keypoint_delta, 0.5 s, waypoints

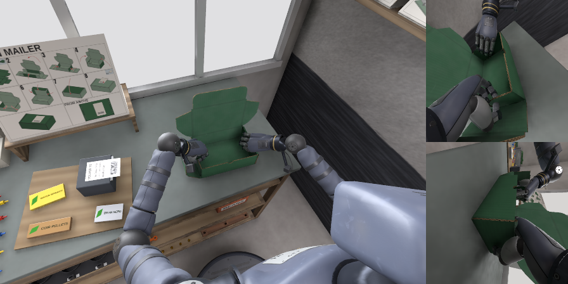R 203 782 571, -24 69 68, -96 -7 -27, 4, tips 11 39 121, 21 56 124, 4 58 124, -13 60 121, -28 60 109. L -8 780 466, -1 100 3, -82 0 -58, 0, tips 15 -37 106, 20 -51 108, 6 -45 63, -10 -43 56, -22 -42 50. Base. Camera 810, 6 81 59, 100 -7 0

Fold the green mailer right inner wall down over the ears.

R499535504494501498503501500t505509497i500497499m500499500r500498499l501498500 L500509502496500495503501501t511477486i504518486m500500500r500500500l500500500 B500500500
